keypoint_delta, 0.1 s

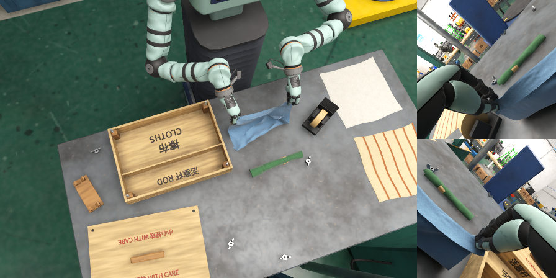R 107 1105 437, 9 98 -20, 38 -21 -90, 0, tips 12 35 105, 18 40 105, 3 42 105. L 325 1105 511, 6 98 -21, -26 22 94, 0, tips 12 -32 106, 19 -44 106, 3 -43 106. Base. Camera 2091, 1 95 31, 100 -1 0

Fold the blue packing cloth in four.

R498470508505498488505496489t501512496i499494498m501496498 L501470505502498489500496489t502485495i498509497m501506497 B500500500
